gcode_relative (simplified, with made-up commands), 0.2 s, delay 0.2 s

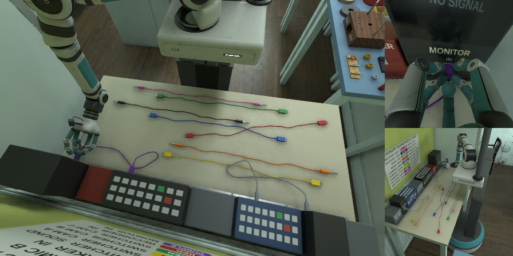R 506 -435 61, 95 -8 -29, -26 -68 -69, 25, tips 0 -28 146, 27 -9 147, 7 11 146, 12 -17 93, -12 -3 144. Base. Camera 598 126 735, -39 -15 -91, -21 97 -7

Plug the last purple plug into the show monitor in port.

G91 G1 X-0.6 Y-0.2 Z1.6 A0.0 B0.0 C0.0 S24.9
